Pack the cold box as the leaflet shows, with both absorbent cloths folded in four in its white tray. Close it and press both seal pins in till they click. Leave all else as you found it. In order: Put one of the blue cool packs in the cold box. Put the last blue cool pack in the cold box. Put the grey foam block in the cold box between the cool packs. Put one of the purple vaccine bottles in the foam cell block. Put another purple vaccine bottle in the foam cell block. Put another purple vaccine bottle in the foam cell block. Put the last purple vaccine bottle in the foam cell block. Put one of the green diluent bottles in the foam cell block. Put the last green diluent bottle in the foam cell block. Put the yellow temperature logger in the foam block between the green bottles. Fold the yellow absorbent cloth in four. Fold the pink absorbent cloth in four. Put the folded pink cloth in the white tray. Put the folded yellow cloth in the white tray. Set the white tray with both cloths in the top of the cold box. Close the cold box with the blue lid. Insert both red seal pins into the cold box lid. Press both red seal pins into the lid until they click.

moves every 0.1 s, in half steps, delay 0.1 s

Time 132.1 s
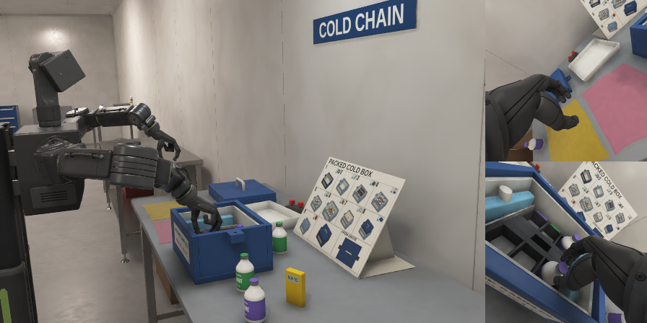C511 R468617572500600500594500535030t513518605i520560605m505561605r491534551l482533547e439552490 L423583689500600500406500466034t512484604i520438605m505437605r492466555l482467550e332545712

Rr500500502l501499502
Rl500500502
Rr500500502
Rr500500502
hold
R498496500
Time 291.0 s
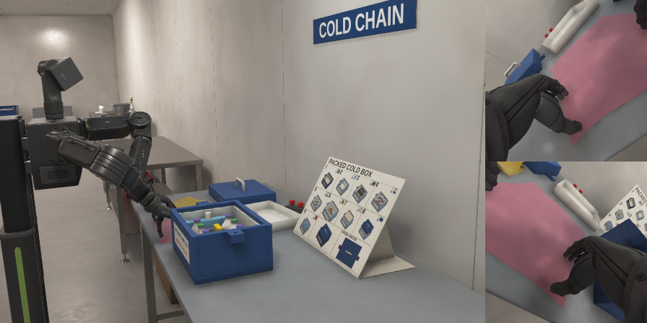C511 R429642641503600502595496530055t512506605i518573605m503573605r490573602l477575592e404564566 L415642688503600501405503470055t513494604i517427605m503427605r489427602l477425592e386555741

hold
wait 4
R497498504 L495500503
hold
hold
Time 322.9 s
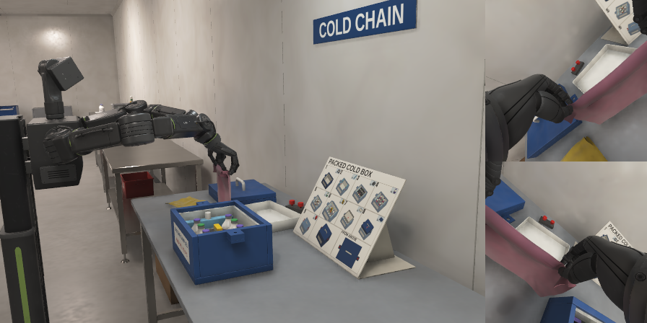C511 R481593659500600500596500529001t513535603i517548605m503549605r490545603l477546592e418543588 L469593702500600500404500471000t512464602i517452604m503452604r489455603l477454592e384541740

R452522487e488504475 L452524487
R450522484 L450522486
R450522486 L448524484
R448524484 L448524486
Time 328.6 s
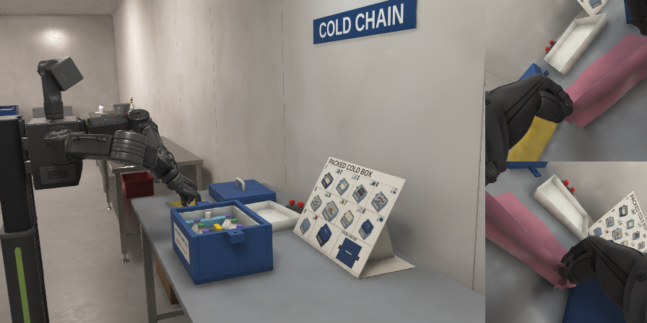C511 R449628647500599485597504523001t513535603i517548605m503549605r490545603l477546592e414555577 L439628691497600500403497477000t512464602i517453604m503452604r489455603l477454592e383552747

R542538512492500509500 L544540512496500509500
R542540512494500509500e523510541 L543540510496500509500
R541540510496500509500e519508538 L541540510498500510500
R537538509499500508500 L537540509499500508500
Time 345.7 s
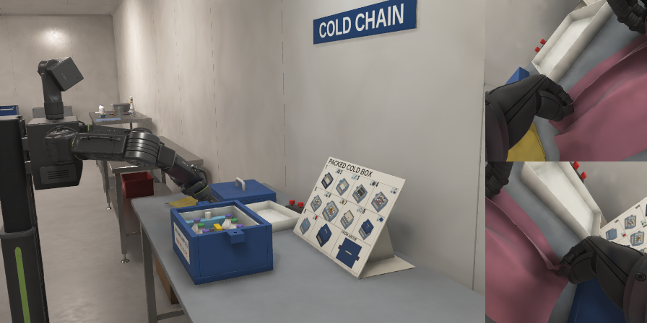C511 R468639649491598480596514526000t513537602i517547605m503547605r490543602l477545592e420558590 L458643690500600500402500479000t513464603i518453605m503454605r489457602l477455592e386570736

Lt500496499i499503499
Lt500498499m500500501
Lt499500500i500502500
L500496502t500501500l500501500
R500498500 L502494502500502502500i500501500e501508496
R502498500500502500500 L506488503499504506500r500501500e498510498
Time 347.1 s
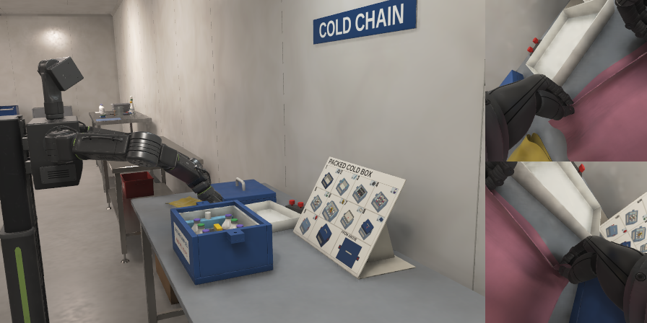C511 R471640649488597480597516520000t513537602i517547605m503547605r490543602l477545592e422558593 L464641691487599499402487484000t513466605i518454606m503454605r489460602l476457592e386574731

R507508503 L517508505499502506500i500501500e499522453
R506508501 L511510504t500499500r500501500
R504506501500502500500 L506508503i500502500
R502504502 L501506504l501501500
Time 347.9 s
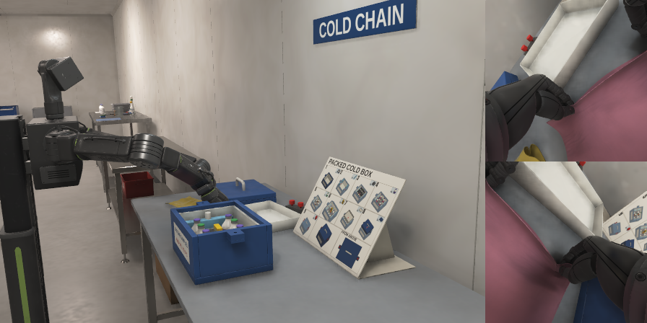C511 R473643649486597480597517517000t513537602i517547605m503547605r490543602l477545592e422560596 L469643692483598498403483486000t513466605i518455606m503455606r489461602l477459592e386578722

hold
hold
hold
L496496501
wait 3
R498498502500500498500 L494496501498500498500
R500498502501500496500t501500500i500499499m500501500r500504500l500503500 L492496500499500494500t500501500i500499500m500498500r500495500l499496500
R502498502501500492500t500492502i500504500m500506500r500509500l500507500 L490496500502500490500t500506500i500494500m500493500r499489500l499492500
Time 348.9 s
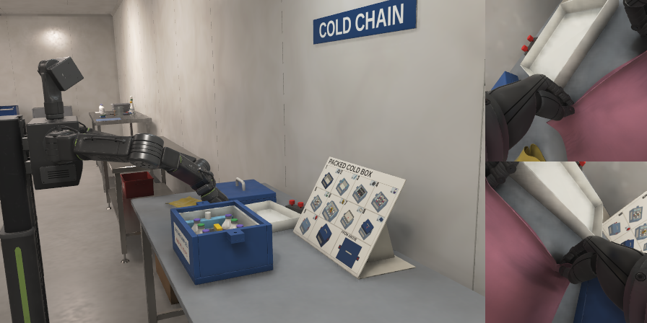C511 R473643649487597480597517518000t513537602i517547605m503547605r490543602l477545592e422560596 L468643692483599498402483486000t513466605i518455606m503456606r489461602l477459592e386578723

R502498502502500488500t500491503m500504501r500508500 L490496500502500488500t500502500i500498500m500497500r500491501l499494500
R504498503503500486500t499485502i500509501m500509501r500511500l500509500 L490494500503500486500t500507500i500494500m500493500r500489500l500490500e492508529
R506498503503500484500t500488501i500509501m500508501r500509500l500508500 L490490500501500486500t500508500i500493500m500493500r501492500l500491500e495514528
R509498506503500486500l500508500 L490486498500500488500r500493499e491516525
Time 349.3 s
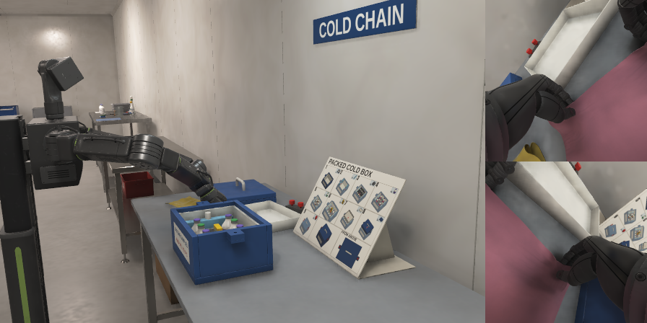C511 R474643650493598482598510518015t513526605i517554605m503554605r490554602l476554592e422560595 L468642692490600499402490485008t513471605i518450605m503450605r489450603l476450592e386578728

R513498505503500486500t500496500m500503500 L490482500500500488500l501494500
R515498507502500488500 L490480500500500488500r500498500
R515494507502500490500t500499500m500501500r500501500l500502500 L487476502502500490500t500502500i500499500m500499500r500498500l500497500
R509482508500498492500t500497500i500503500m500503500r500503500l500504500 L486472501501500492500t500503500i500497500m500497500r500496500l500496500
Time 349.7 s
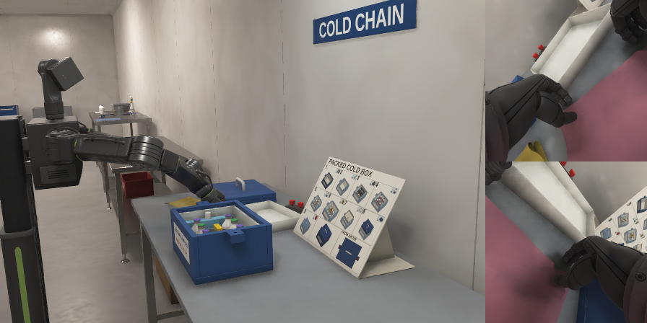C511 R477643651500599483598503518026t513520605i517559606m503558606r490559602l476560592e422561595 L467640692497600500401497485020t513477604i518444605m503444605r489444602l477443592e384579733

R502468509499494494500 L481466505501498496500
R494454511501492496500 L478462506
R490448512500492498500e500472492 L476460508500496500500
R487444514500492500500e497468493 L477460506e501488514
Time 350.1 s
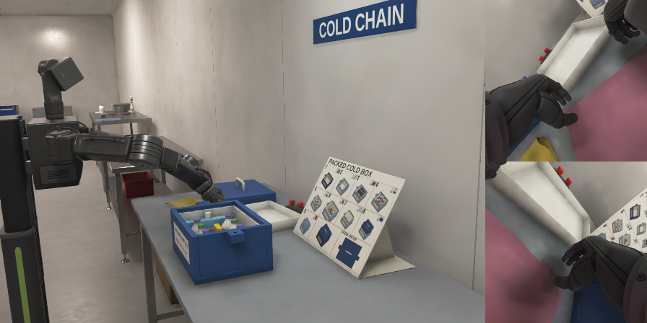C511 R478638652504599483598500521031t513518605i517562606m503561606r490562602l476564592e422560594 L464634692500600500401500485025t512480604i518442605m503441606r489441602l477439592e384578738

R487442514500492500500t500498500i500501500m500502500r500502500l501501500e497468493 L476458508500496500500t500502500i500498500m500498500r500498500l500498500e498482524
R481440513502490500500t500493500i500506500m500507500r500507500l501505500e494472487 L472456507t500508500i500493500m500493500r500493500l500493500
R474438509504490503500e490472478 L468452510t500510500i500491500m500491500r500491500l500491500
R464432507507490503500l500505500e486472469 L462446509
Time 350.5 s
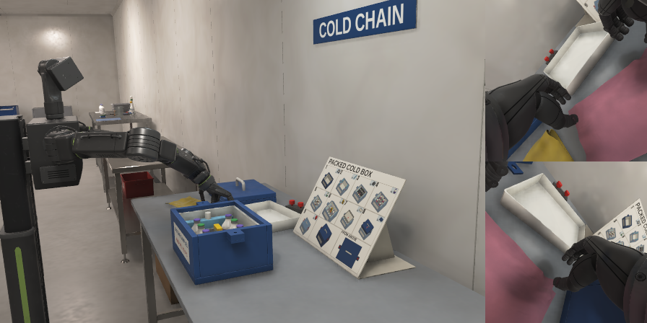C511 R476628654505599484597500526038t512514605i517565606m503565606r490566602l477567592e421555592 L460628694500600500402500483033t512483605i518438606m503438606r489437602l477435592e383575742

R456430508511490504500e482470464 L455442510e493462537
R449428509513490505500 L451440509e493440539
R448430508513490505500 L451440509e493426535
R454438506511492504500 L459448511e495428526
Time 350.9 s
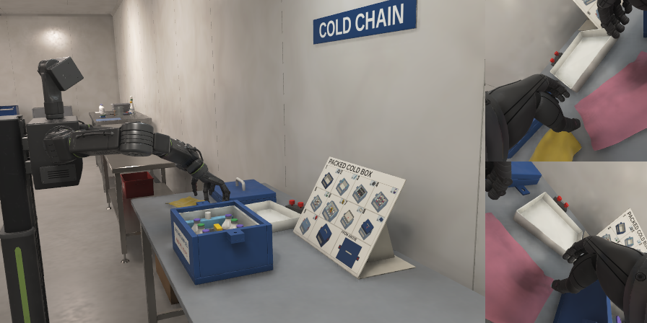C511 R469617656503599490595500531044t512511605i517568606m503568606r490569602l477570592e418550586 L454618695501600500402501483045t512490604i518432605m503432606r489432602l477430592e382568749

R465452504507494503500 L468460508e496436520
R477470502 L478476506e497456507
hold
hold
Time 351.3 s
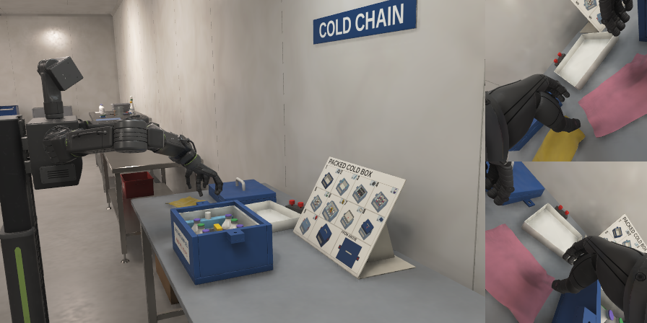C511 R463610656502600495594500534044t512511605i517568606m503568606r490569602l477570592e415547581 L449612696501600500402501483045t512490604i518432605m503432606r489432602l477430592e381557753

R498498502
hold
hold
R495498503502492500500t500499500i500501500 L493498513500504500500i500499500m500499500l500499499
R495498507502486500500 L489498528500510500500
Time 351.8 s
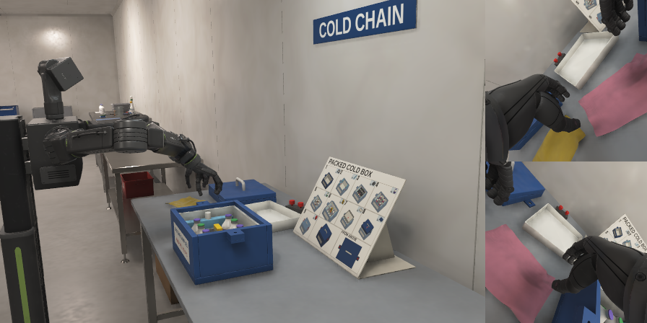C511 R463609656502600495594500535044t512511605i517568606m503568606r490569602l477570592e415547581 L449612696500600500402500483045t512490604i518432605m503432606r489432602l477430592e381556753

R494498511502474500500 L484498550500518500500
R493498515502466500500 L479498567500524500500
R493498517502460502500 L475498579500528500500
R490498519504458503500e498500498 L472498582498530500500e443496575
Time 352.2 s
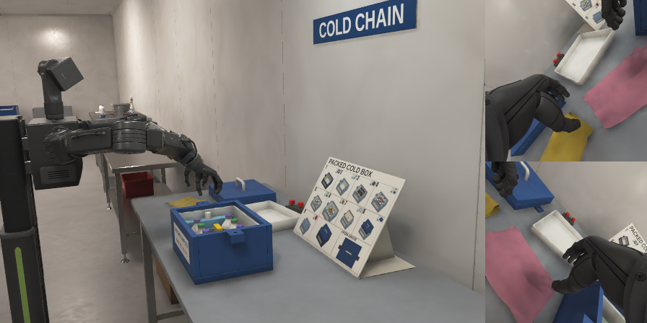C511 R463609658502600496588500548046t512510605i517568606m503568606r490569602l477570592e414547580 L446612704500600501400500493046t512490604i518432605m503431606r489432602l477429591e377556760

R490498519504458503500 L472498584498530500500
R491498517504458501500 L474498585500530500500
R493498517504458501500 L474498585500530500500
R493498517504456503500 L475500581500532500500
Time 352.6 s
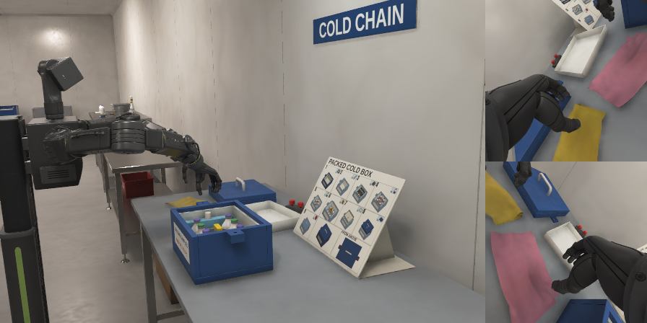C511 R461609661501600498573500568046t512510605i517568606m503568606r490569602l477570592e414547579 L442612718500600500401500510046t512490604i518432605m503431606r489432602l477429591e367556772

R493502517504456503500 L478502573500532500500
R491506515502456500500 L482504562500534500500
R491512515502458500500 L487508546500536500500
R492514513502458500500 L489510535500538500500
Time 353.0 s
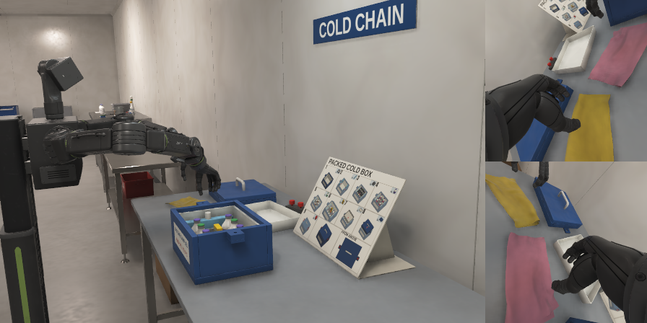C511 R460610664500600500551500586046t512510605i517568606m503568606r490569602l477570592e415549580 L439613731500600500405500532046t512490604i518432605m503431606r489432602l477429591e356557781

R490518512502456500500 L491512527500540500500e488508510
R490518512500456500500 L491512525500540500500e491510506
R490518512500456498500 L492512523500542500500e495512503
R490518512500456500500 L492514523500542500500
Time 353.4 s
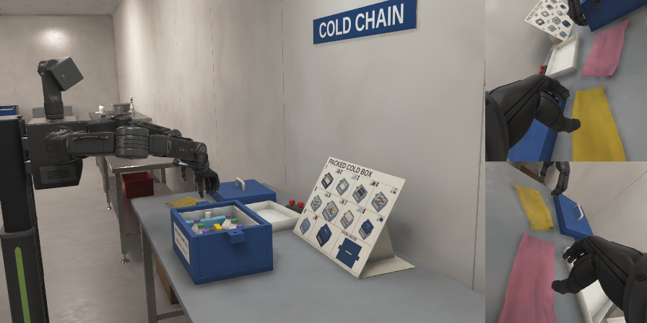C511 R459613666500600500531500595046t512510605i517568606m503568606r490569602l477570592e416551581 L438615734500600500414500550046t512490604i518432605m503431606r489432602l477429591e354558783

R490520512500456500500 L493514525500542500500
R492518513500456500500e515524527 L493514525500540500500
R492518513500458498500e515520529 L491514525500540500500
R492518513500460500500e514518531 L492514523500540500500
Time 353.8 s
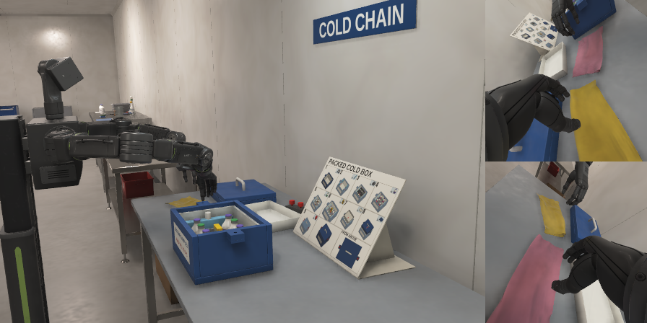C511 R458616668500600500506500600046t512510605i517568606m503568606r490569602l477570592e418556584 L437617739500600500428500569046t512490604i518432605m503431606r489432602l477429591e353561783

R492514511500464500500 L492512519500534500500
R493510507500472500500 L495508513500526498500
L497504507500516498500
R496502501
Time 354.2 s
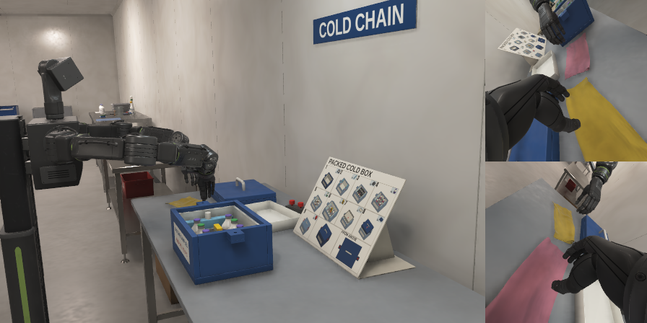C511 R457619670500600500487500599046t512510605i517568606m503568606r490569602l477570592e420558589 L436619742500600500442500581046t512490604i518432605m503431606r489432602l477429591e354565782

hold
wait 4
R498500498 L498500500
hold
hold
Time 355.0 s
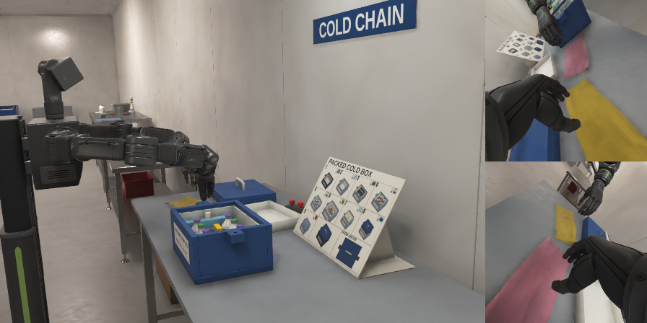C511 R457619670500600500485500599046t512510605i517568606m503568606r490569602l477570592e420559589 L436619742501600500444500583046t512490604i518432605m503431606r489432602l477429591e354565782

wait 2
R496498499
R494498501 L496498499 B501499500
R492498500 L494498501 B502498500
R491500502 L491498502 B503498500
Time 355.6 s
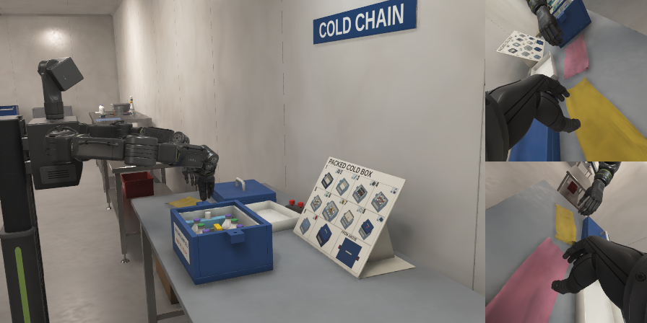C511 R457619670500600500485500599046t512510605i517568606m503568606r490569602l477570592e420559589 L436619742501600500444500583046t512490604i518432605m503431606r489432602l477429591e354565782

R489500502 L489500502 B503497500
R487498504 L485500503 B504497500
R483498505 L483498505 B505496500
R483498505 L480498506 B505496500
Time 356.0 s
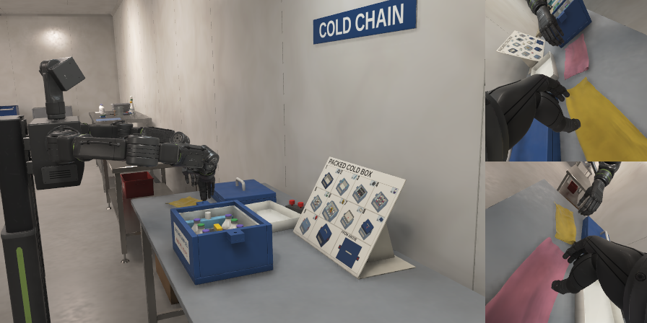C511 R457620670500600500485500599046t512510605i517568606m503568606r490569602l477570592e422559588 L436620742501600500444500583046t512490604i518432605m503431606r489432602l477429591e354565782

R480498506500498500500 L480498506 B506495500
R478498506 L477498506 B507494500
R476498508 L476500508 B507493500
R474500509 L474500507500500502500 B507493499
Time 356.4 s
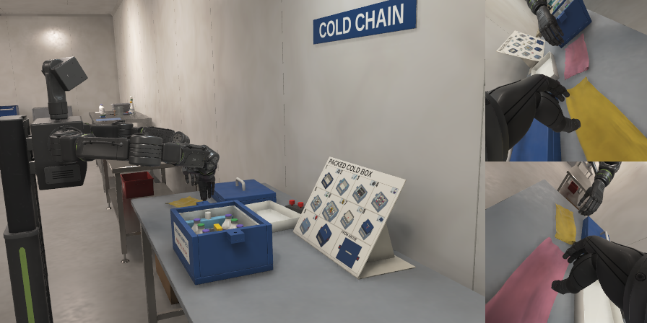C511 R458619670500600500485500599046t512510605i517568606m503568606r490569602l477570592e425559586 L437619742501600500444500583046t512490604i518432605m503431606r489432602l477429591e355565783

R472498509 L472498509 B508493499
R470498511 L470498511 B509493500
R470498511 L469498513 B510492500
R467500512 L467500512 B510491500
